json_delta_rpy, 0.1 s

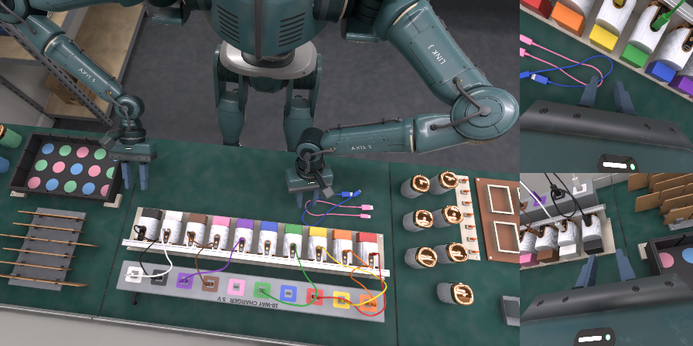R 415 -312 86, 79 4 -61, 4 -100 -1, 34. L 399 161 63, 38 11 -92, 26 -96 0, 30. Base. Camera 606 63 825, -34 -5 -94, -13 99 -1

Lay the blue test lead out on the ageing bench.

{"right": {"position": {"x": 0.0, "y": -2.7, "z": 0.0}, "rotation": {"roll": 0.0, "pitch": 0.3, "yaw": -0.4}}, "left": {"position": {"x": 0.2, "y": 0.4, "z": -1.2}}}
